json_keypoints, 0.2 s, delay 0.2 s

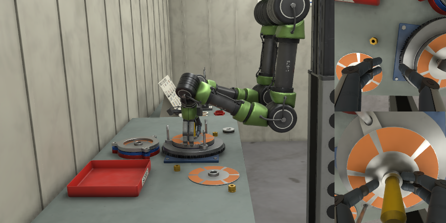R 439 7 60, 1 1 -100, -26 -97 -1, 41, tips 0 -30 129, 12 28 130, -12 28 130. L 438 177 103, 5 -5 -100, 0 -100 5, 36, tips 0 27 145, 12 -26 146, -12 -26 146. Base. Camera 301 1611 519, 15 -97 -20, -99 -14 -6
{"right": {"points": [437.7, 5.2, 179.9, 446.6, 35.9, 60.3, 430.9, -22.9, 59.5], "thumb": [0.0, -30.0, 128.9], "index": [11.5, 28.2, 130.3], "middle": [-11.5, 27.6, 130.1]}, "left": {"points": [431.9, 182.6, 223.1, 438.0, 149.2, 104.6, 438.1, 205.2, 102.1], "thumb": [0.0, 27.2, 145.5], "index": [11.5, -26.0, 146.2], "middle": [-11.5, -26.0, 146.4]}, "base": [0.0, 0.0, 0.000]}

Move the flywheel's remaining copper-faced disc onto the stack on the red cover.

{"right": {"points": [438.8, 4.8, 176.3, 445.8, 31.7, 56.4, 431.5, -21.8, 56.3], "thumb": [0.0, -24.6, 129.1], "index": [11.5, 28.2, 131.3], "middle": [-11.5, 28.2, 130.3]}, "left": {"points": [432.3, 182.5, 223.1, 438.4, 149.0, 104.7, 438.5, 205.2, 102.1], "thumb": [0.0, 27.6, 145.4], "index": [11.5, -26.1, 146.2], "middle": [-11.5, -26.1, 146.4]}, "base": [0.1, 0.0, 0.000]}
